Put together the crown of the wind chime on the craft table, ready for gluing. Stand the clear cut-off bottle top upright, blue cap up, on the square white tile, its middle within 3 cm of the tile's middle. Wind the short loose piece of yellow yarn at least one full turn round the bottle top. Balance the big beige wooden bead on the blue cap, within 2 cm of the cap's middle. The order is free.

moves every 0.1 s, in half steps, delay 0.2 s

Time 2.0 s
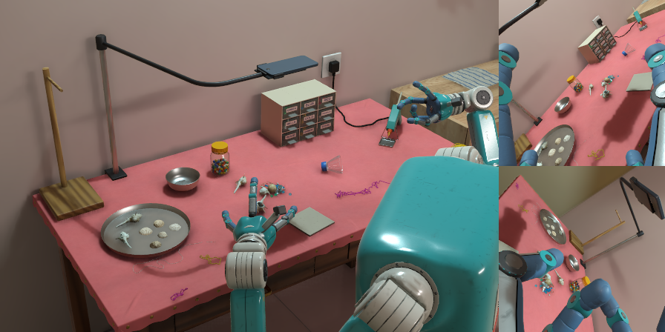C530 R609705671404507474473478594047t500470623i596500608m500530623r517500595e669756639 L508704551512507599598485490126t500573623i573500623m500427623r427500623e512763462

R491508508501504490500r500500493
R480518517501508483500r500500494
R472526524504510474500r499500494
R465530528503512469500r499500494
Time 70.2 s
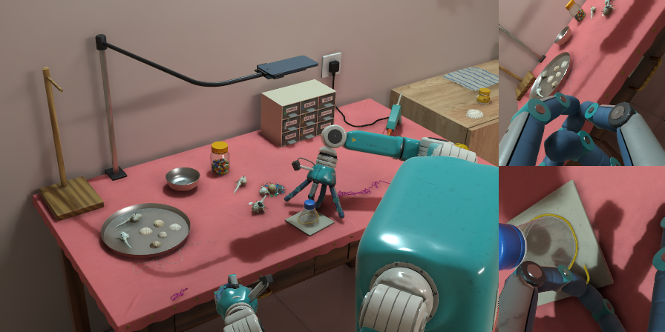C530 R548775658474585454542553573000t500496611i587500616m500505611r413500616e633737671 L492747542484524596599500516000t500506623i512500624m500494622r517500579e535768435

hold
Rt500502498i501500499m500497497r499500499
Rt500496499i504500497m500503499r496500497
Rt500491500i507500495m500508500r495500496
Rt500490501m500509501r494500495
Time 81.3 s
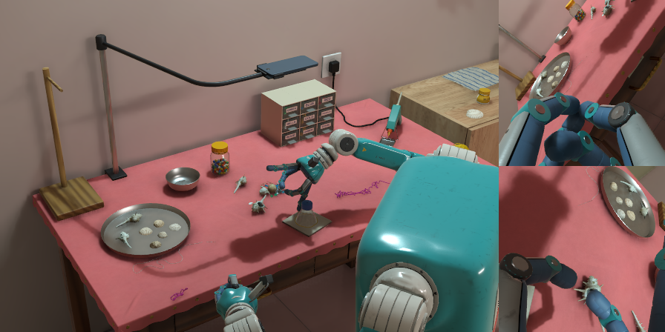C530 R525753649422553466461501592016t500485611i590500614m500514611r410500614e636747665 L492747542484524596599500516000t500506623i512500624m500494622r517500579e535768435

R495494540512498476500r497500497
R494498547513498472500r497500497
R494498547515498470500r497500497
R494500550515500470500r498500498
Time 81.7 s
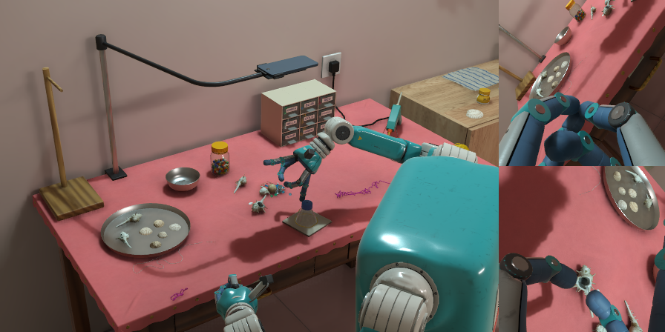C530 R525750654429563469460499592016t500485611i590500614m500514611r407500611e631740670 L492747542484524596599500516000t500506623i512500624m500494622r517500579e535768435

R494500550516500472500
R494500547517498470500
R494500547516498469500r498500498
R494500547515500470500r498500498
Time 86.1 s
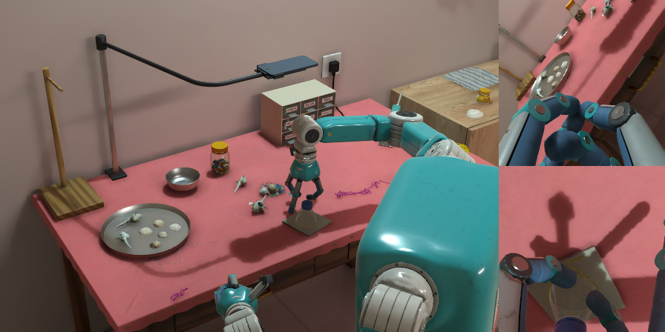C530 R540766659500600500590500456016t500485611i590500614m500514611r410500614e611720677 L492747542484524596599500516000t500506623i512500624m500494622r517500579e535769435

R497528500
R498522499
R501514498500498500500
R503512500
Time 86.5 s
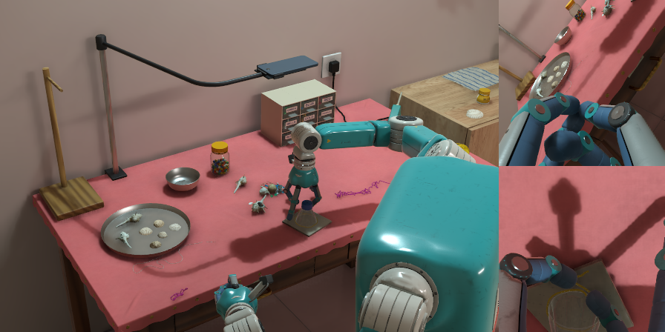C530 R539773659498600496591500458016t500485611i590500614m500514611r410500614e612723676 L492747542484524596599500516000t500506623i512500624m500494622r517500579e535769435

R502510501
R500504500
R501500498
R501498498
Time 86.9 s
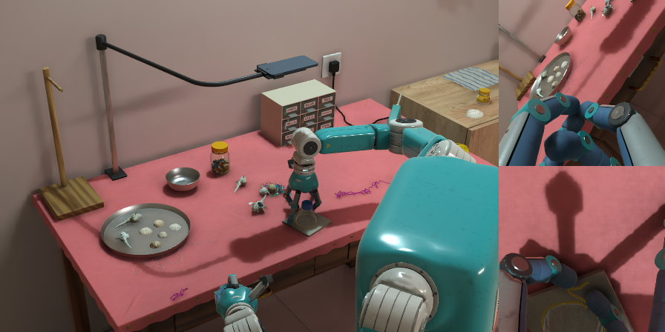C530 R539776659498600496591500459016t500485611i590500614m500514611r410500614e612725676 L492747542484524596599500516000t500506623i512500624m500494622r517500579e535769435

hold
Rt500504500i506500495m500495500r494500495
Rt500505500
Rt500505500m500495500
Rt500505500m500494500
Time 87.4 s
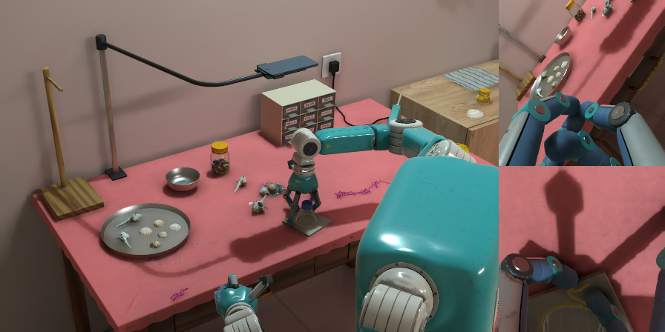C530 R539777659498600496591500458013t500487611i592500612m500513612r408500612e612725676 L492747542484524596599500516000t500506623i512500624m500494622r517500579e535769435

Rt500505500m500494500
Rt500505500m500494500r499500499
Rt500505500m500493501
Rt500505500m500493501
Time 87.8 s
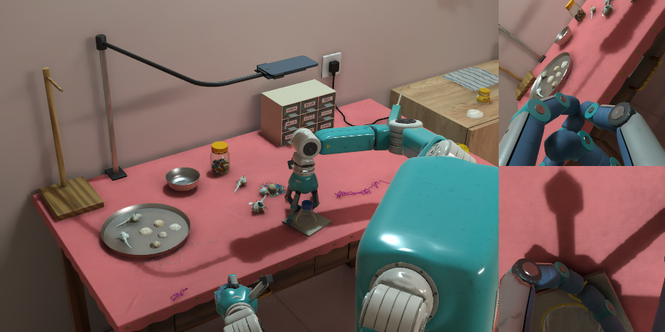C530 R539777659498600496591500458000t500493611i596500609m500506612r404500609e612725676 L492747542484524596599500516000t500506623i512500624m500494622r517500579e535769435

Rt500506499m500493500
Rt500503497m500496497
Rt500506495i499500501m500491495r500500499
Rt500508493i496500503m500487492r503500502
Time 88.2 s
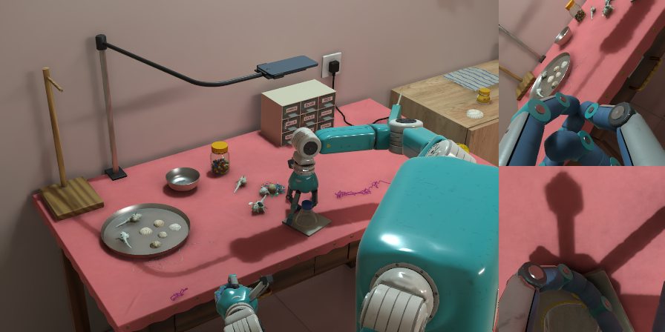C530 R539776659498600496591500458000t500495614i596500609m500503615r405500610e612725676 L492747542484524596599500516000t500506623i512500624m500494622r517500579e535769435

R501492498501498498500t500509493i493500506m500487492r505500504
R501484498504492498500r505500504
R500476500506484500500i495500504r504500503
R503470500506478500500i494500504
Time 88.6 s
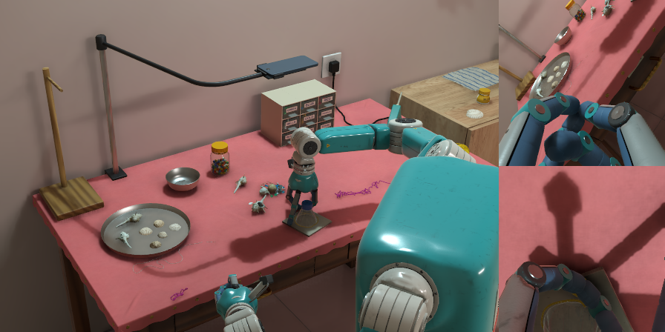C530 R539775659499600497592500460000t500495614i592500612m500503615r411500615e611725676 L492747542484524596599500516000t500506623i512500624m500494622r517500579e535769435

R504468498503466500500r502500501
R503472497500454500500i496500503
R503474497500448500500i495500503
R504476495500448500500r498500499
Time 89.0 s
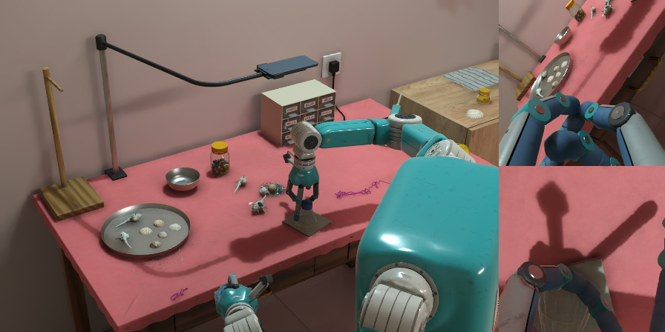C530 R540770659499600500598500480000t500495614i585500617m500503615r416500618e611721677 L492747542484524596599500516000t500506623i512500624m500494622r517500579e535769435

R504478498500450503500i498500501
R503484500499454504500i498500501
R501492498497472503500i498500501
R501496498499490502500
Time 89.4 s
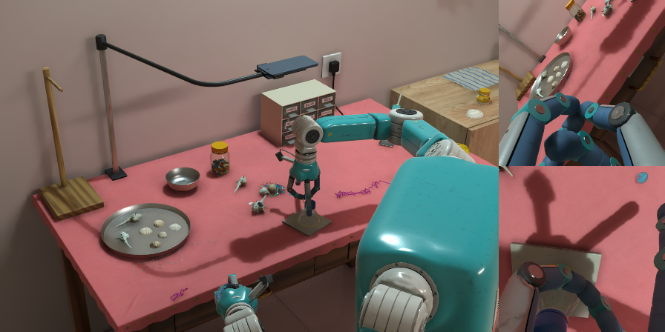C530 R540765658499600499598501519000t500495614i582500619m500503615r417500619e611718677 L492747542484524596599500516000t500506623i512500624m500494622r517500579e535769435

Ri498500501
Ri498500501
R500498500500496500500
R500498500499480504500
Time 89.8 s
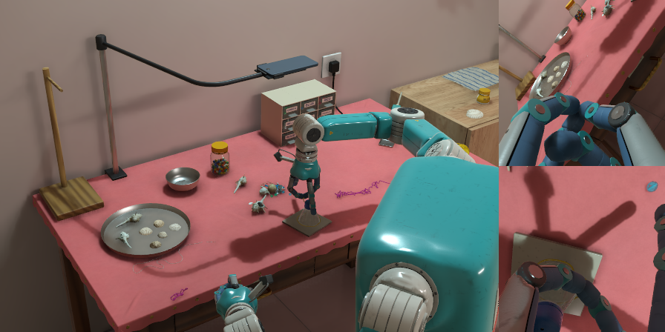C530 R540765658498600498596502527000t500495614i580500620m500503615r415500618e612718677 L492747542484524596599500516000t500506623i512500624m500494622r517500579e535769435

R500496500498460509500i499500500
R500496500497452510500
R500498500495450509500i499500500
R499502502492450509500i498500501
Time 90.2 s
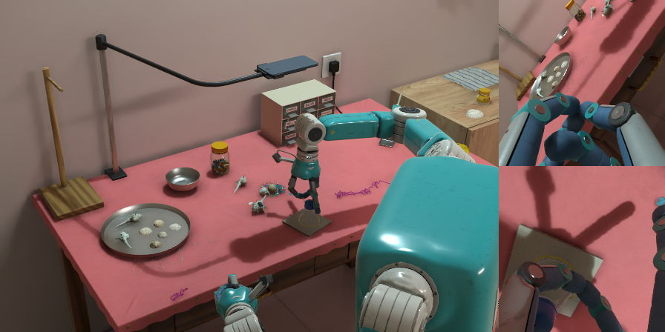C530 R540765658494600497588506546000t500495614i578500621m500503615r415500618e613717678 L492747542484524596599500516000t500506623i512500624m500494622r517500579e535769435

R496502505488452511500
R495504503485452511500
R495506503484452510500
R493506505484452510500
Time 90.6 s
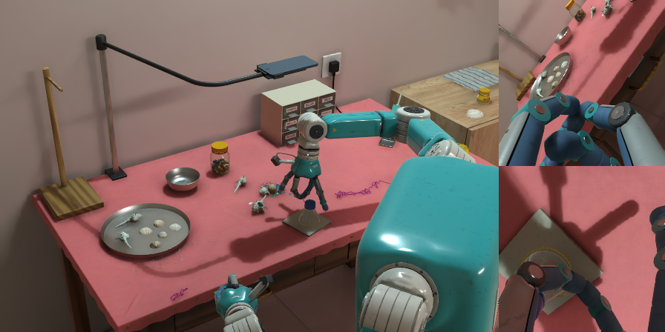C530 R539766658490599486565517574000t500495614i576500622m500503615r415500618e616717678 L492747542484524596599500516000t500506623i512500624m500494622r517500579e535769435

R493504505485452511500
R493506502484452510500
R493508499484452507500
R488510495485452506500
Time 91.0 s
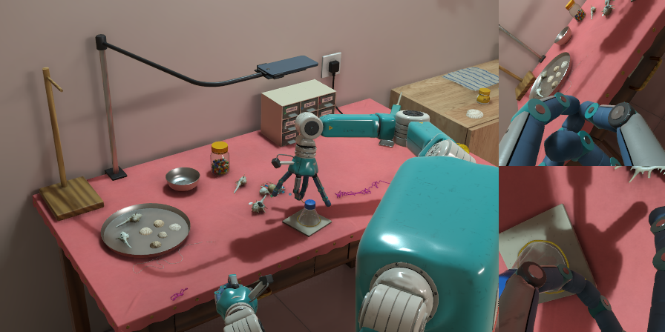C530 R538767659491595471533530590000t500495614i576500622m500503615r415500618e616720677 L492747542484524596599500516000t500506623i512500624m500494622r517500579e535769435

R488512492486452504500
R486512491486450501500
R485512490487450500500
R484512484490450499500
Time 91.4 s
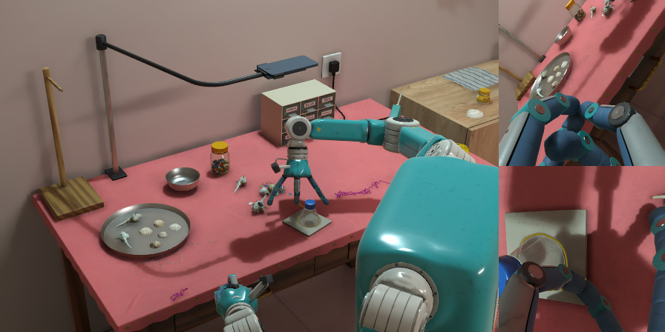C530 R535770658501591458498542591000t500495614i576500622m500503615r415500618e609724676 L492747542484524596599500516000t500506623i512500624m500494622r517500579e535769435

R487512481491452498500
R488510480493458499500
R490508484496468499500e462490489
R495504490500482500500
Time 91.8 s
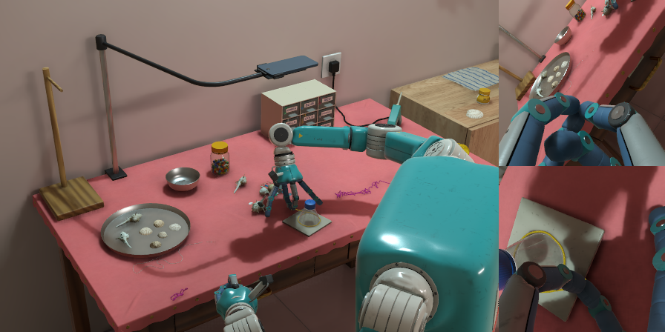C530 R532773654519587454467549580000t500495614i576500622m500503615r415500618e596727672 L492747542484524596599500516000t500506623i512500624m500494622r517500579e535769435

hold
hold
R502496501500500500500
hold
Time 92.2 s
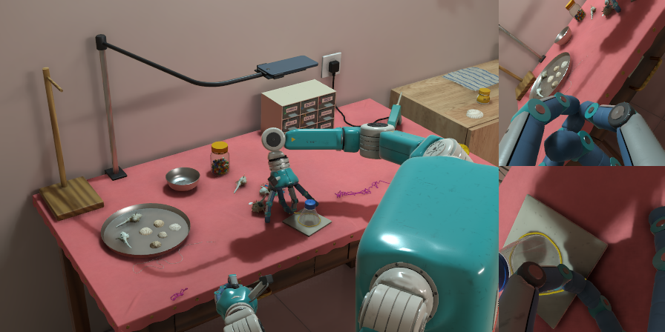C530 R531774652524587456457550575000t500495614i576500622m500503615r415500618e591725670 L492747542484524596599500516000t500506623i512500624m500494622r517500579e535768435

R501496498
R500498494500496500500
R498498490500490500500e491492498
R499498486500484500500e486484498
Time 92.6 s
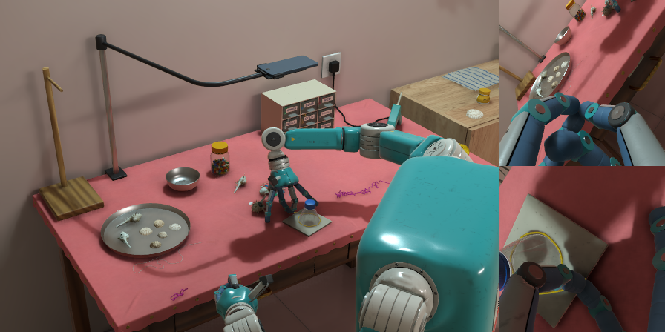C530 R531774652525587456457550575000t500495614i576500622m500503615r415500618e591725670 L492747542484524596599500516000t500506623i512500624m500494622r517500579e535768435

R500496484500482500500e486486498
R499496486499480502500e485492496
R501498490500482500500e488492495
R502498494500490500500
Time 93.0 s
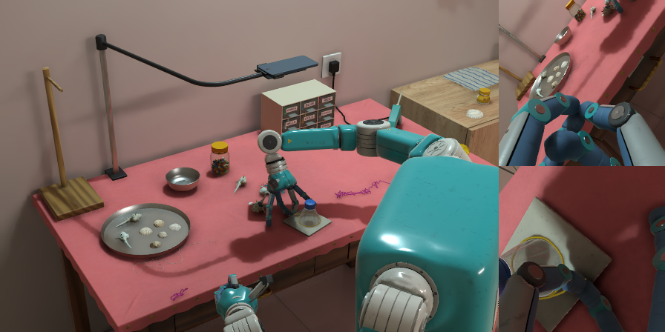C530 R531774650530586460448550569000t500495614i576500622m500503615r415500618e588723670 L492747542484524596599500516000t500506623i512500624m500494622r517500579e535769435

R503498497
hold
hold
Rt500508493i502500499m500489492r499500499
Rt500501495i510500495m500498494r496500497
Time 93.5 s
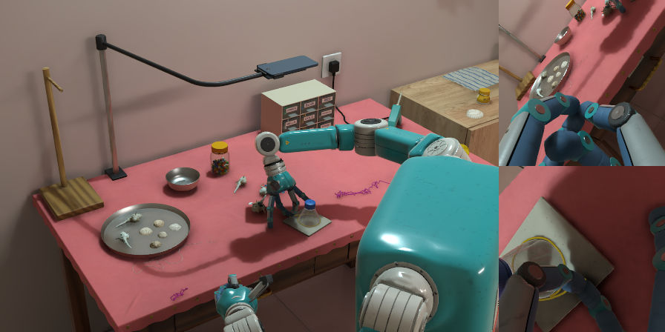C530 R531774649532586461444550566000t500495614i576500622m500503615r415500618e587722669 L492747542484524596599500516000t500506623i512500624m500494622r517500579e535768435

Rt500494497i515500491m500508496r490500493
Rt500492498i514500491m500511497
Rt500492500i510500493m500512499
Ri508500493m500507500
Rt500499500
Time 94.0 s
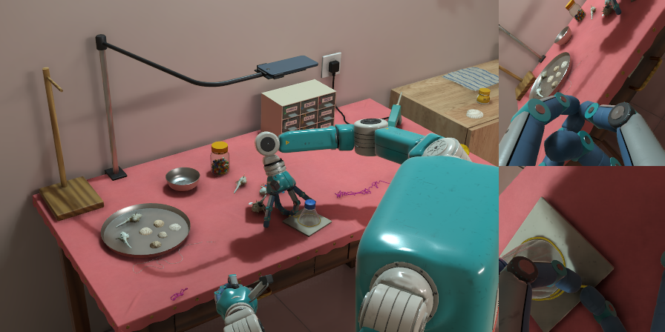C530 R531774649532586461444550566008t500489611i589500614m500509611r409500613e587722669 L492747542484524596599500516000t500506623i512500624m500494622r517500579e535768435

Rm500500501r497500497
Ri502500498r497500497
Ri502500498
Ri502500498r498500498
Rr498500498
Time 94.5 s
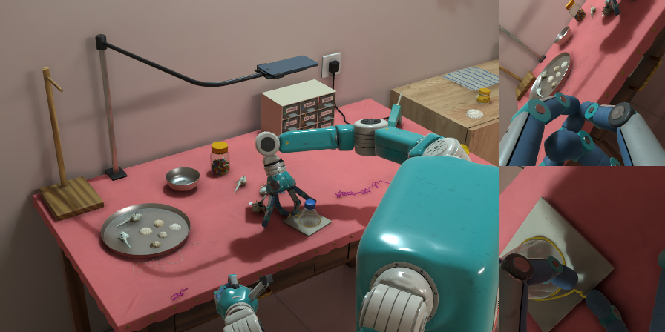C530 R531774649532586461444550566014t500486611i592500612m500514611r409500613e587722669 L492747542484524596599500516000t500506623i512500624m500494622r517500579e535768435

Ri504500496r498500498
R500492500
R499480502
R495468503r496500497e496472505
R493460505e493464505
R492452512503502503500e498466506
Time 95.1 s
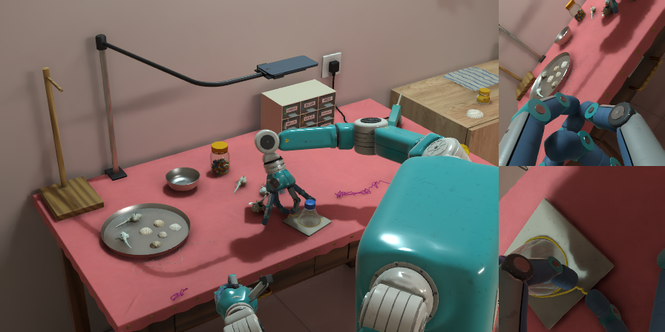C530 R531772649532586461444550566014t500486611i592500612m500514611r410500614e587721669 L492747542484524596599500516000t500506623i512500624m500494622r517500579e535768435

R489440522506504505500r497500497e499456507
R487444537509506511500r497500497e505454510
R487466552516510519500r497500497e522464514
R491484560519514521500r498500498
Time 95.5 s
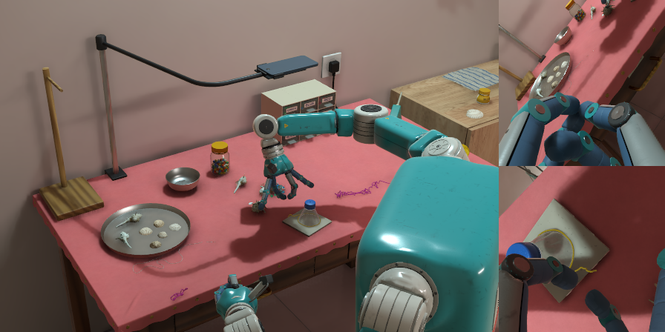C530 R528761653529589464444546568014t500486611i592500612m500514611r407500611e586713671 L492747542484524596599500516000t500506623i512500624m500494622r517500579e535769435

R492488562520516522500
R492490562522516524500
R491492563523514522500r498500498
R492492562522514521500r498500498
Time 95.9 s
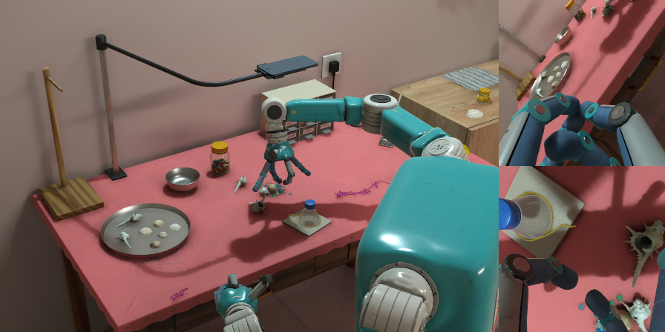C530 R525758666511596475446527580014t500486611i592500612m500514611r408500612e591706674 L492747542484524596599500516000t500506623i512500624m500494622r517500579e535769435

R492492559519514521500r498500498
R493492555517512520500
R494492545517510517500
R497494529511508512500
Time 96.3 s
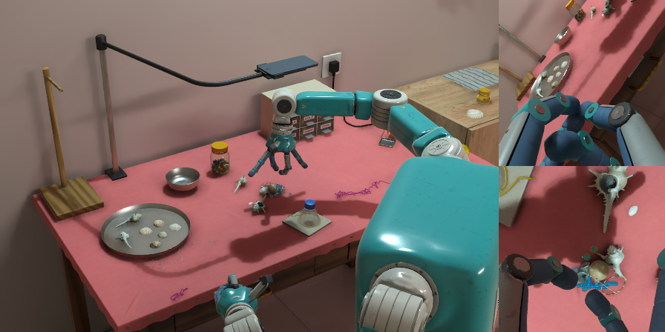C530 R523757680493599489452506587014t500486611i592500612m500514611r409500613e598704676 L492747542484524596599500516000t500506623i512500624m500494622r517500579e535769435

R500496513
hold
hold
hold
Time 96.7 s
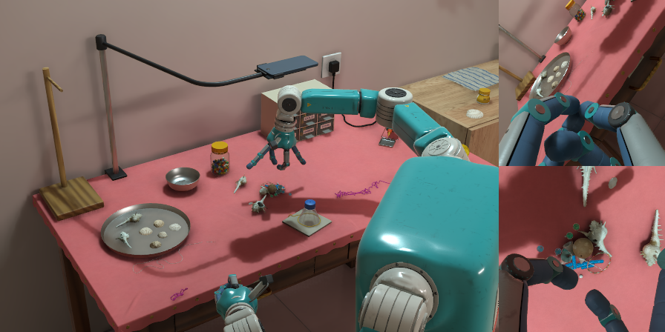C530 R522756686486599496456497590014t500486611i592500612m500514611r410500614e602703677 L492747542484524596599500516000t500506623i512500624m500494622r517500579e535769435

Rt500498502i503500497m500502502r497500498
Rt500485510i498500502m500515510r502500501
Rt500467515i489500507m500536515r510500506
Rt500451511i483500510m500547511r516500509
Rt500457503i484500509m500543503r515500508
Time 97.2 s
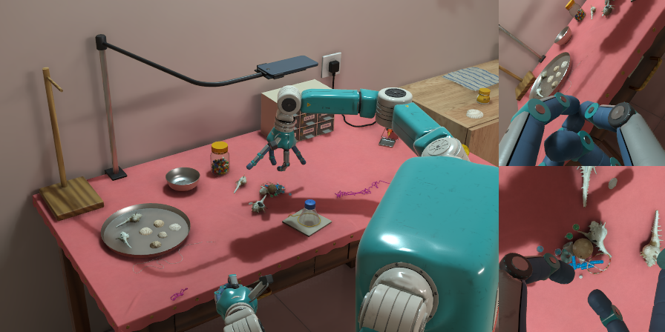C530 R522756686486599496456497590029t500478618i591500613m500521618r411500614e602703677 L492747542484524596599500516000t500506623i512500624m500494622r517500579e535769435

Rt500472497i490500505m500530497
hold
hold
Rm500502499
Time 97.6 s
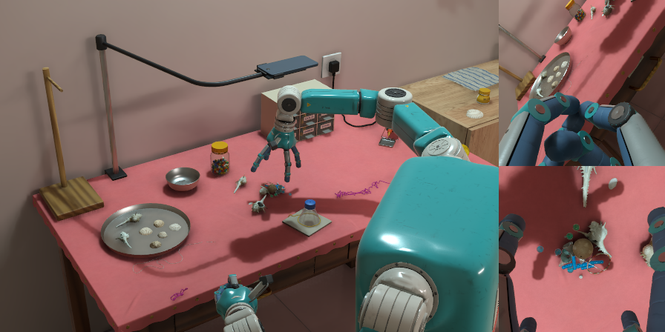C530 R522756686486599496456497590126t500430624i574500623m500569625r426500623e602703677 L492747542484524596599500516000t500506623i512500624m500494622r517500579e535769435

Rt500508500i513500492m500499499r487500493
Rt500524505i517500490m500482505r483500490
Rt500531505i517500489m500479505r482500489
Rt500529503i516500488m500479504r485500489
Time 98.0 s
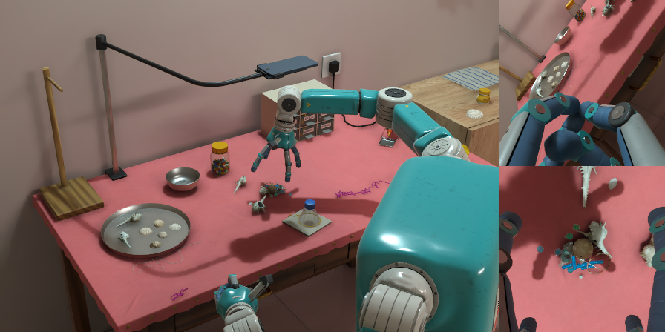C530 R522756686486599496456497590125t500433624i579500620m500571624r422500621e602703677 L492747542484524596599500516000t500506623i512500624m500494622r517500579e535769435

Rt500519500m500478502r489500491
Rt500512498m500481500
Rt500508497m500484499
Rt500507496m500489498
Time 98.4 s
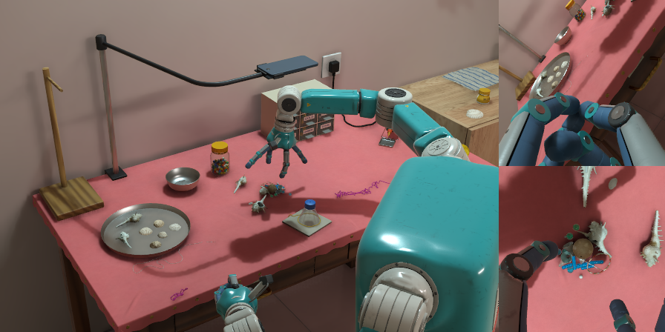C530 R522756686486599496456497590067t500465628i596500608m500546629r404500609e602703677 L492747542484524596599500516000t500506623i512500624m500494622r517500579e535769435

Rt500506496m500492497
Rt500504498m500493497
Rm500493497
Rm500495497
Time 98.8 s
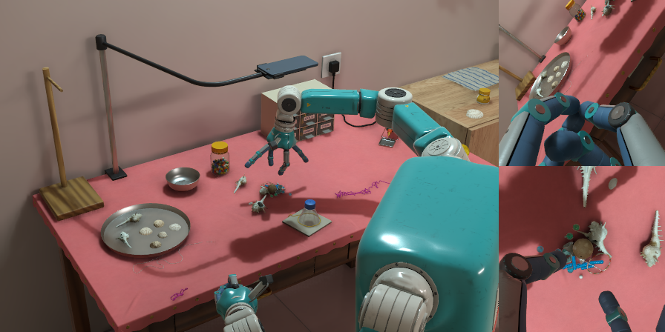C530 R522756686486599496456497590044t500474623i598500607m500531626r402500607e602703677 L492747542484524596599500516000t500506623i512500624m500494622r517500579e535769435

hold
R498508499
R494530498
R491544498
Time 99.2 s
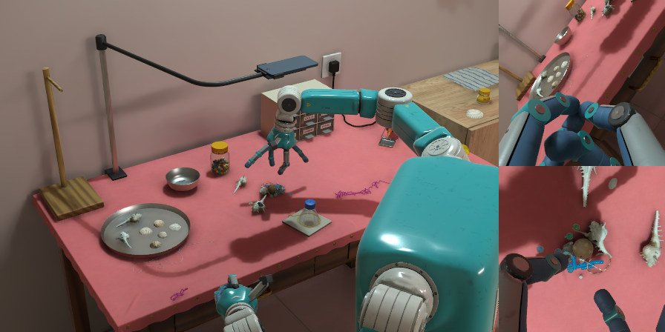C530 R522756686486599496456497590036t500475623i598500607m500525623r402500607e602703677 L492747542484524596599500516000t500506623i512500624m500494622r517500579e535769435

R491546498
R493534496
R497514497
R500500500
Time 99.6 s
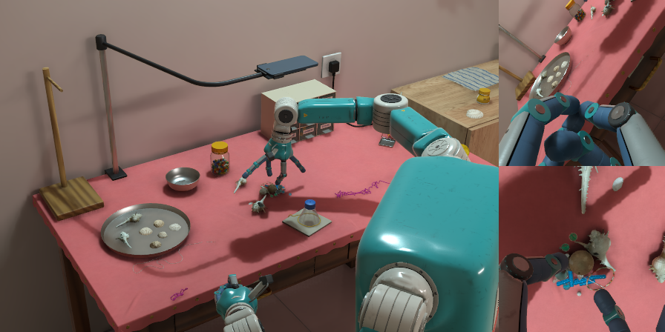C530 R520766685486599496455497590036t500475623i598500607m500525623r402500607e600707676 L492747542484524596599500516000t500506623i512500624m500494622r517500579e535769435

hold
hold
R500502500
R500506500
R500510500
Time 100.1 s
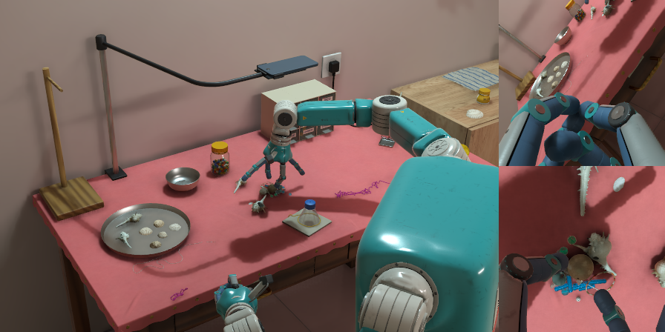C530 R519767685486599496456497590036t500475623i598500607m500525623r402500607e599708676 L492747542484524596599500516000t500506623i512500624m500494622r517500579e535769435

R501512498
R503514500
R503514500
R500510500
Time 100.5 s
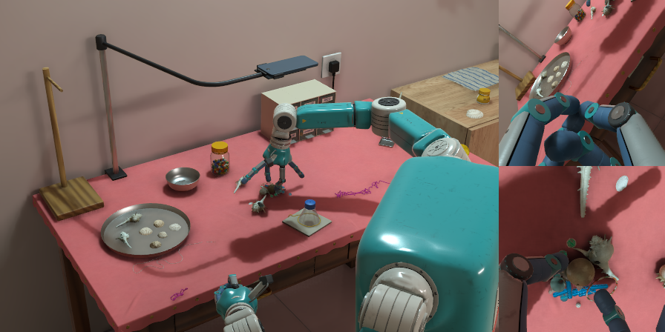C530 R519770685486599496456497590036t500475623i598500607m500525623r402500607e599710676 L492747542484524596599500516000t500506623i512500624m500494622r517500579e535769435

R500508500
hold
hold
hold
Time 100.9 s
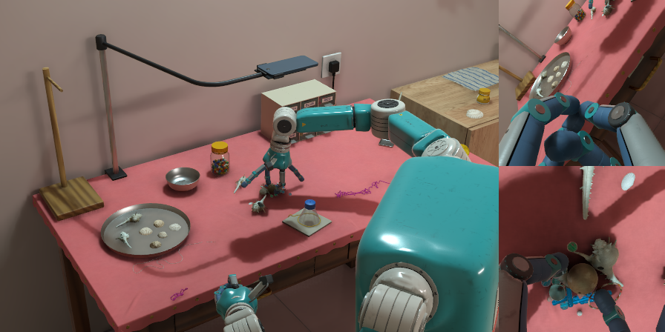C530 R519773685486599496456497590036t500475623i598500607m500525623r402500607e598711676 L492747542484524596599500516000t500506623i512500624m500494622r517500579e535769435

hold
hold
hold
Rt500502500m500498501
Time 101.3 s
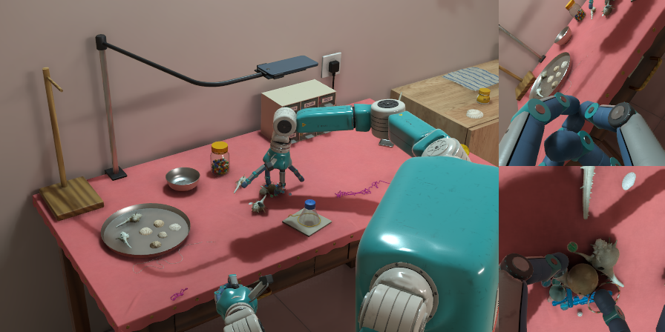C530 R519773685486599496456497590036t500475623i598500607m500525623r402500607e598711676 L492747542484524596599500516000t500506623i512500624m500494622r517500579e535769435

Rt500510500m500490501
Rm500490500
hold
Rt500506499m500494499
Rt500508497m500491497
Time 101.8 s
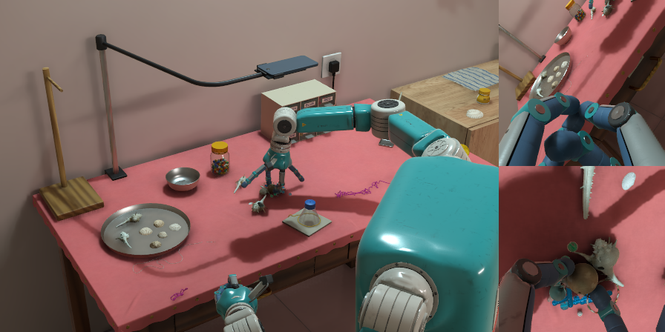C530 R519773685486599496456497590023t500482624i598500607m500519624r402500607e599711676 L492747542484524596599500516000t500506623i512500624m500494622r517500579e535769435

Rt500510496m500488495
Rt500511495m500484493
Rt500511495m500482492
Rt500511494m500482491
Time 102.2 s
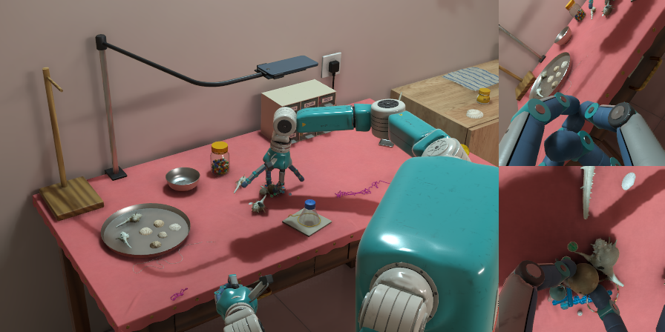C530 R519773685486599496456497590021t500484624i598500607m500519625r402500607e599711676 L492747542484524596599500516000t500506623i512500624m500494622r517500579e535769435

hold
hold
R501488498
R501476498
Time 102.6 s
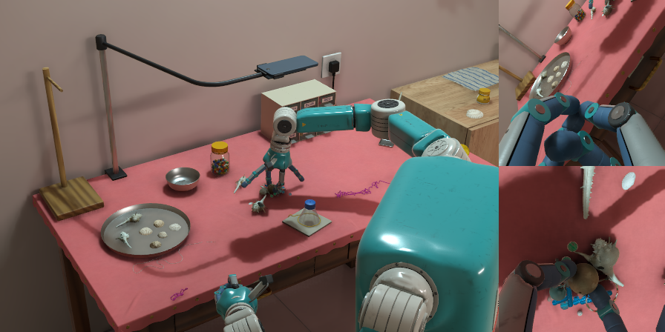C530 R519773685486599496456497590021t500484624i598500607m500518624r402500607e599711676 L492747542484524596599500516000t500506623i512500624m500494622r517500579e535769435

R502464501
R503456500t500492504m500508504
R504440498t500491504
R504440498
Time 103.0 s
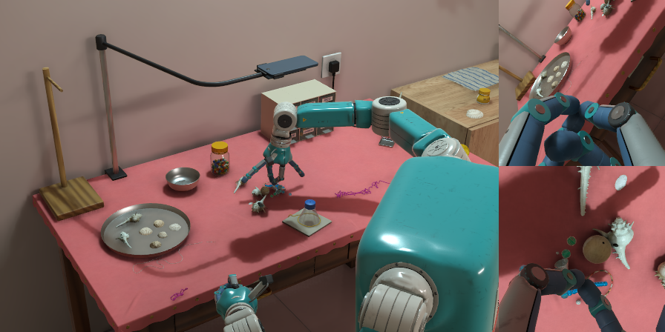C530 R519767685486599496456497590000t500493619i598500607m500504618r402500607e599709676 L492747542484524596599500516000t500506623i512500624m500494622r517500579e535769435

R503466500
hold
hold
R501496498t500490500m500510500r505500503
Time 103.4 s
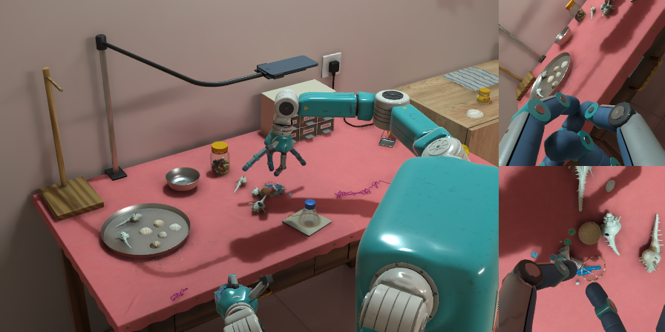C530 R520759685486599496456497590016t500485623i598500607m500514623r402500607e600705677 L492747542484524596599500516000t500506623i512500624m500494622r517500579e535769435

Rr516500511
Rr518500512
Rr519500511
Rr520500509
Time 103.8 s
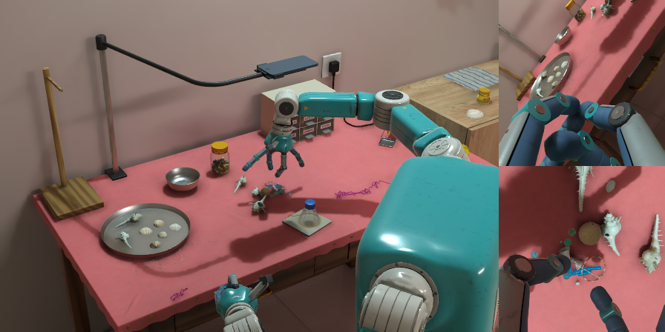C530 R520759685486599496456497590032t500477623i598500607m500522623r411500613e600705677 L492747542484524596599500516000t500506623i512500624m500494622r517500579e535769435

Rr520500507
Rr521500506
Rr521500504
Rr521500502
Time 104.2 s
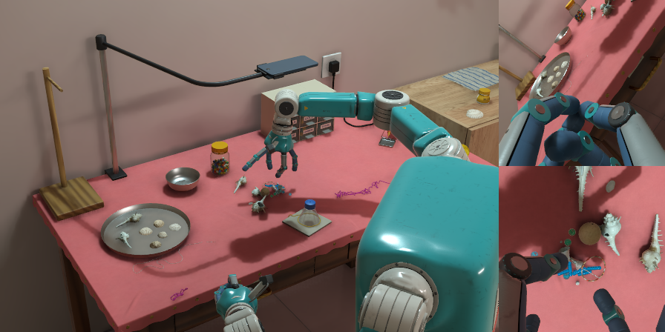C530 R520759685486599496456497590036t500475623i598500607m500524623r434500624e600705677 L492747542484524596599500516000t500506623i512500624m500494622r517500579e535769435

Rr521500500
Rr521500499
Rr519500497
R498500499r514500497
